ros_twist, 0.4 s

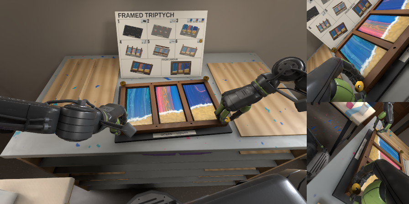R 302 -361 52, -1 -1 -100, 16 99 -1, 19, tips 14 30 124, 24 64 125, 6 64 125, -10 40 62, -21 39 56. L 371 23 52, 0 0 -100, -88 47 0, 18, tips 16 -31 124, 23 -64 124, 6 -64 124, -9 -41 58, -21 -41 52. Base. Head -16 50. Camera 95 -23 494, 62 -17 -77, -27 -96 0

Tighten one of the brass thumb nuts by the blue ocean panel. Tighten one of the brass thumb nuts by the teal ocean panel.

right_twist: {linear: {x: -0.001, y: 0.000, z: 0.001}, angular: {x: 0.00, y: 0.00, z: -1.26}}
right_gripper: {position: 0.004}
right_thumb: {thumb_x: 0.000, thumb_y: 0.009, thumb_z: -0.004}
right_index: {index_x: -0.001, index_y: -0.005, index_z: -0.003}
right_middle: {middle_x: 0.000, middle_y: -0.005, middle_z: -0.002}
right_ring: {ring_x: 0.000, ring_y: 0.000, ring_z: -0.006}
right_little: {little_x: 0.000, little_y: 0.003, little_z: -0.006}
left_twist: {linear: {x: 0.000, y: 0.003, z: -0.002}, angular: {x: 0.02, y: 0.00, z: -1.24}}
left_gripper: {position: 0.004}
left_thumb: {thumb_x: 0.000, thumb_y: 0.000, thumb_z: 0.000}
left_index: {index_x: 0.000, index_y: 0.000, index_z: 0.000}
left_middle: {middle_x: 0.000, middle_y: 0.000, middle_z: 0.000}
left_ring: {ring_x: -0.001, ring_y: -0.006, ring_z: -0.005}
left_little: {little_x: 0.000, little_y: 0.000, little_z: 0.000}
cmd_vel: {linear: {x: 0.000, y: 0.000}, angular: {z: 0.000}}
head: {pan: 0.00, tilt: 0.00}
